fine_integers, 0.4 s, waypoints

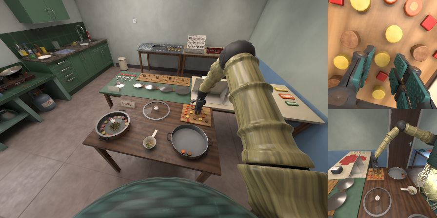R 867 -359 59, -1 0 -100, 98 -20 -1, 39. Camera 132 -4 803, 72 -3 -69, -4 -100 0
86694,-35938,5854,-24372,-19799,142,3857

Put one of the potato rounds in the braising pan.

86735,-35901,3952,-24385,-19800,118,3857
